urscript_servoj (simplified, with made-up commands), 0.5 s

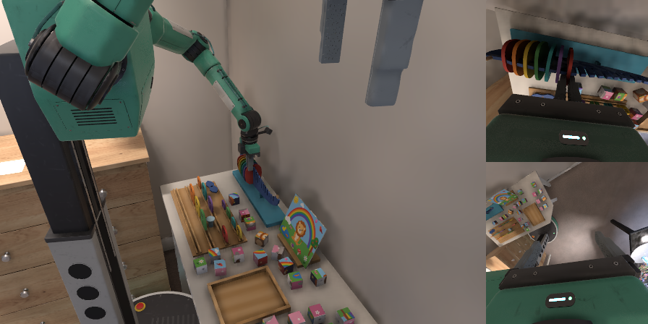R joints 141 -11 104 98 41 84 102, 420 -550 800, 0 0 -100, 0 -100 0, 110. L joints 48 57 -98 95 58 -51 65, 439 371 125, 0 0 -100, 25 -97 0, 5. Torso joints 920. Base. Camera 292 -847 889, 8 85 -52, 99 -11 -2
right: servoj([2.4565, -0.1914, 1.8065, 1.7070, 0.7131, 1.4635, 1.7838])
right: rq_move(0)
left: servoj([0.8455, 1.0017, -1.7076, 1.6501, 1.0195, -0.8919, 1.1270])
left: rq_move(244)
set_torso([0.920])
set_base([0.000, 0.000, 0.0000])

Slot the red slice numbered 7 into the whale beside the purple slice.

right: servoj([2.4552, -0.1923, 1.8071, 1.7050, 0.7135, 1.4648, 1.7862])
left: servoj([0.8331, 0.9869, -1.7075, 1.6224, 1.0198, -0.8763, 1.1191])
left: rq_move(255)
set_base([0.000, 0.000, -0.0006])
